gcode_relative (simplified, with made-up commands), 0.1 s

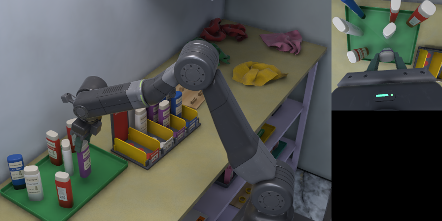R 661 136 167, 25 4 -97, 16 -99 0, 42. Base. Camera -276 1054 1212, 45 -68 -58, -83 -56 0

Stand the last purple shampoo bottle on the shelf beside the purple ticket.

G91 G1 X-10.8 Y-19.2 Z9.6 A0.0 B0.0 C-0.4 S38.2
